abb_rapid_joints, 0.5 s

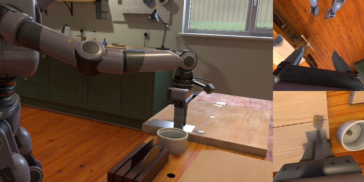R joints 66 34 -41 36 -130 92 36, 572 -458 38, 0 -1 -100, -68 -73 1, 29. L joints 130 2 -99 70 -50 98 -113, 403 -12 375, 0 0 -100, 0 100 0, 94. Torso joints 409. Camera 148 -1215 352, 32 92 -24, 94 -32 4
T_ROB_R: MoveAbsJ [65.8,33.6,-41.1,35.9,-130.0,92.3,35.8], vmax, fine, tool0;
T_ROB_R: g_MoveTo 28.8;
T_ROB_L: MoveAbsJ [130.3,2.2,-98.6,69.5,-50.0,98.1,-112.8], vmax, fine, tool0;
T_ROB_L: g_MoveTo 94.0;
Set_torso [408.8];

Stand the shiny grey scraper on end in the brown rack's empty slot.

T_ROB_R: MoveAbsJ [55.8,36.0,-37.4,58.3,-129.6,99.1,49.4], vmax, fine, tool0;
T_ROB_R: g_MoveTo 29.1;
T_ROB_L: MoveAbsJ [130.3,2.0,-98.6,69.0,-49.9,98.4,-113.0], vmax, fine, tool0;
Set_torso [407.6];
